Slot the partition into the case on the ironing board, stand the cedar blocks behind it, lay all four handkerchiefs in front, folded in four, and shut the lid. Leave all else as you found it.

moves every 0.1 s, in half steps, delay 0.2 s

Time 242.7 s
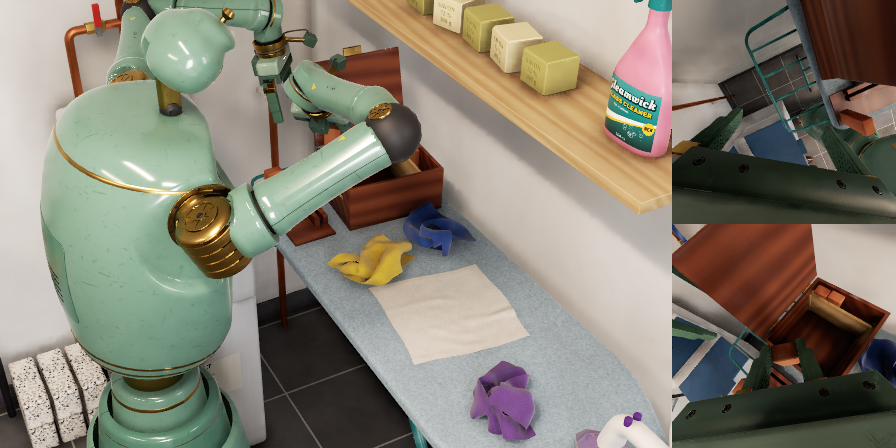C535 R500738669522575563594501466034e520685571 L472750709517598497481500402110e396707736

R534498509500536500500
R534498507500536500500
R534498507500534500500
R532500507500534498500
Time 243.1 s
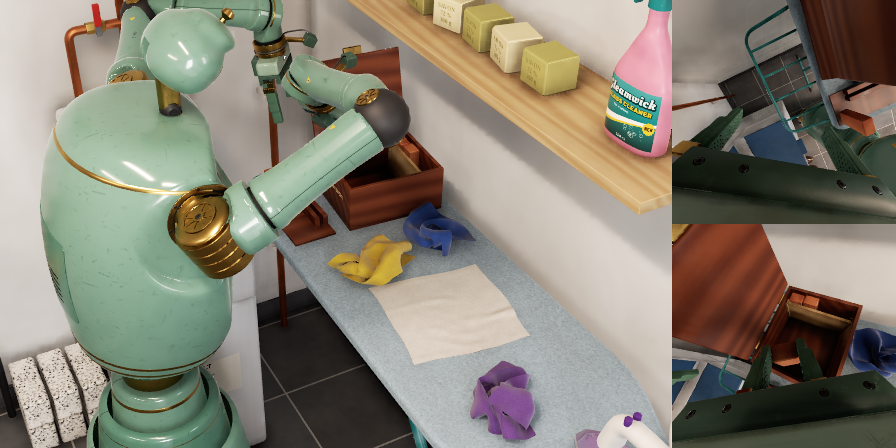C535 R508738671538575555582500442034e516682577 L472750709517598497481500402110e396707736

R528498507500532498500
R526498507500530498500
R528498505500528500500
R538500507500522500500
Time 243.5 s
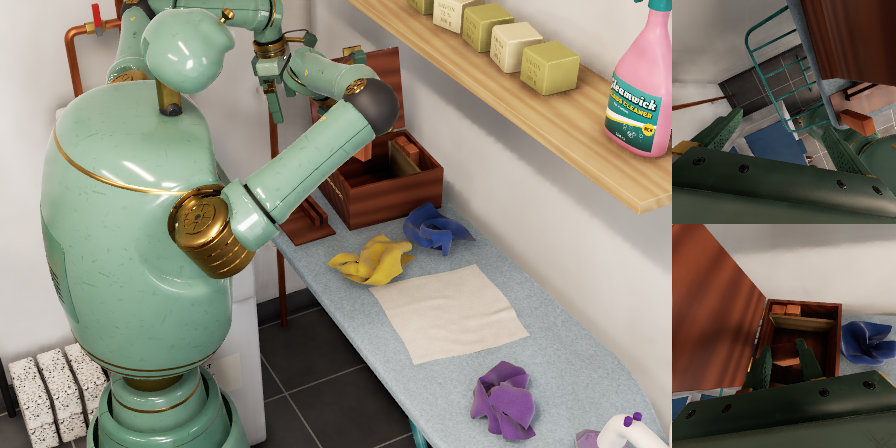C535 R515738673551574543565500424034e512681583 L472750709517598497481500402110e396707736

R548500507500516500500
R552500507500514500500
R552500509502512498500
R548500509500510498500
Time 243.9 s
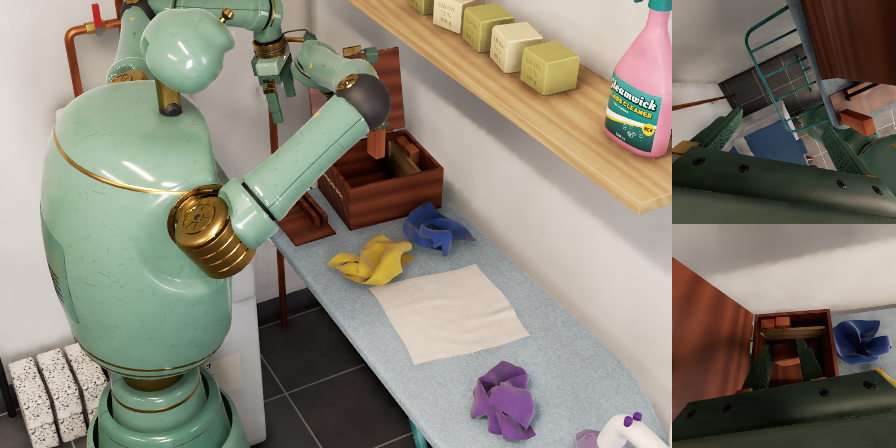C535 R523738675557575534551500414034e510682588 L472750709517598497481500402110e396707736

R546500507500510500500
R546500507500510500500
R544500507502508498500
R542500507502508498500
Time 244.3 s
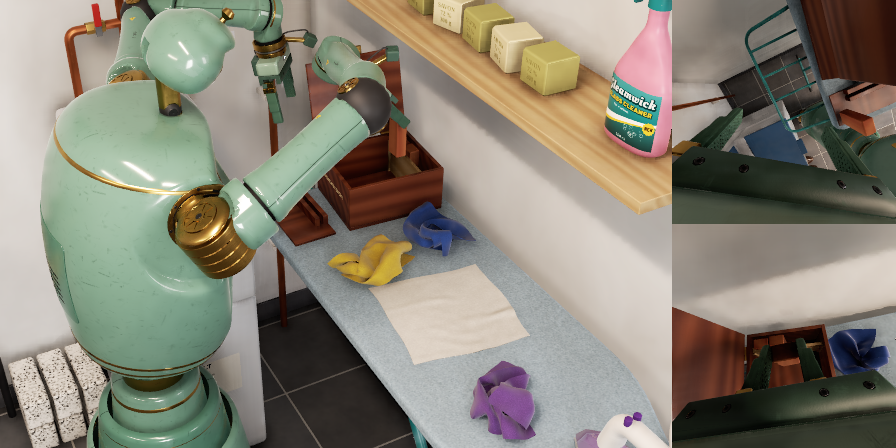C535 R534738677560575529544500410034e510685590 L472750709517598497481500402110e396707736

R538500505500508500500
R522500501
R506498500
hold
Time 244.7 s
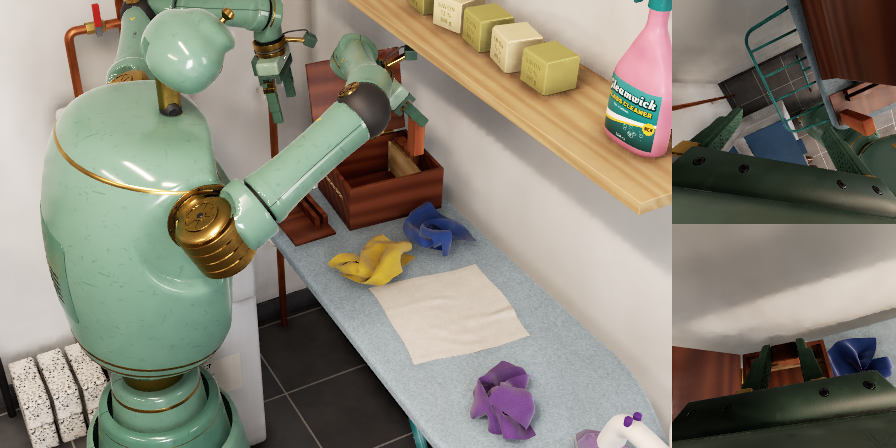C535 R543739678562575525538500407034e510688593 L472750709517598497481500402110e396707736

hold
hold
R502502500500502498500
R502506500
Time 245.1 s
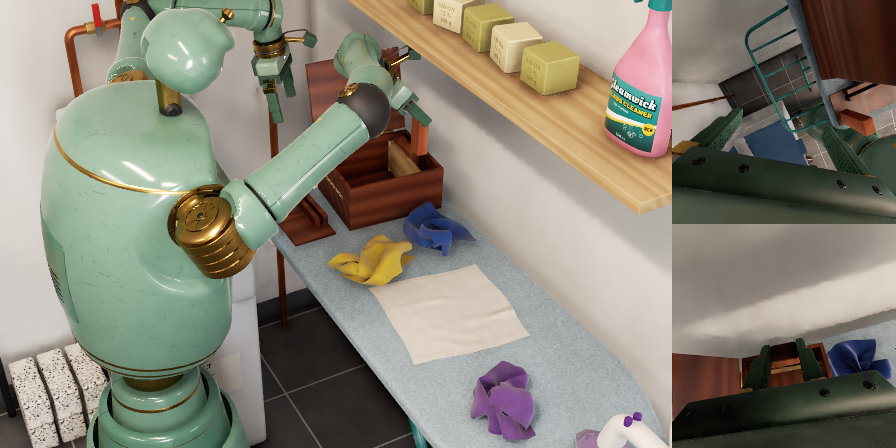C535 R544739678562575525538500407034e510689593 L472750709517598497481500402110e396707736

R500510500
R500510498
R500510498
R500508498
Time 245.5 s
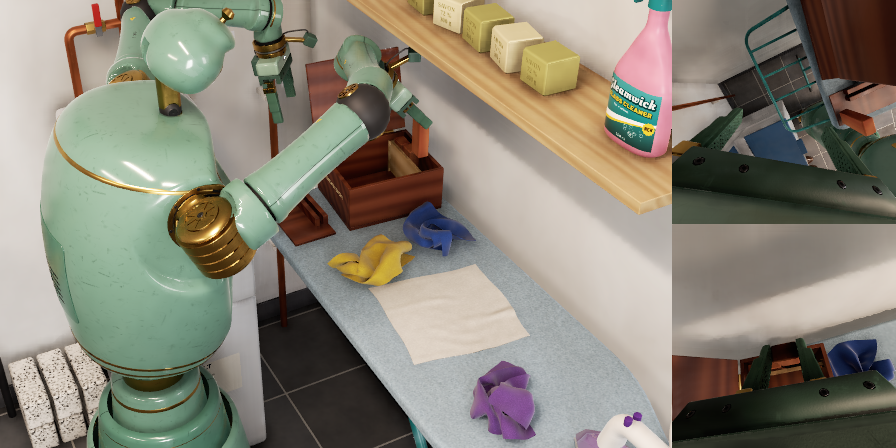C535 R545740678563574524537500407034e510689593 L472750709517598497481500402110e396707736

R498510500
R498510500
R500510500
R500510498
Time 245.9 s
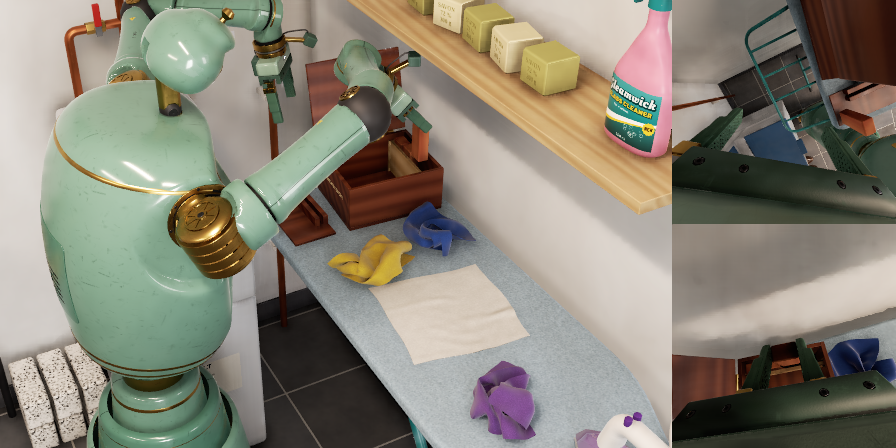C535 R544743678562574524537500407034e510690593 L472750709517598497481500402110e396707736

R500510498
R500510498
R500510500
R498510500
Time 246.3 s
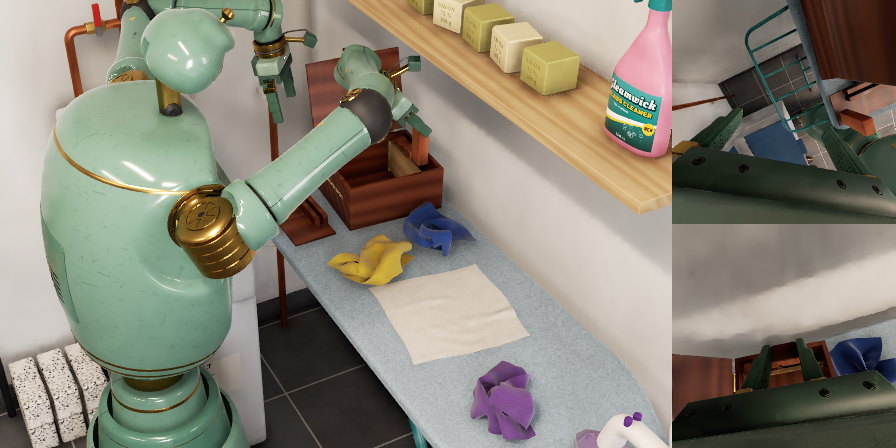C535 R545745678562574525537500407034e511692594 L472750709517598497481500402110e396707736

R498510498
R500512498
R500510500
R498510500
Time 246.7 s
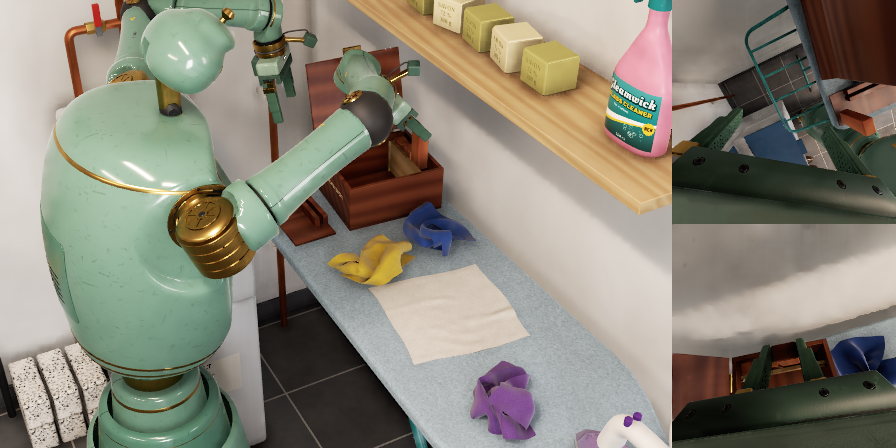C535 R545748678563574524537500407034e511693594 L472750709517598497481500402110e396707736

R498510500
R500510498
R500510498
R500510498
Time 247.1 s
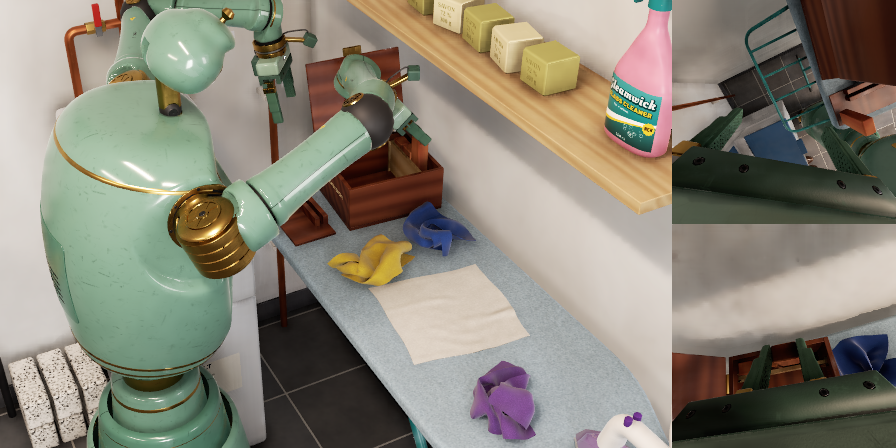C535 R545750678563574524537500407034e511694594 L472750709517598497481500402110e396707736

R498510500
R498510500
R500510500
R500510498
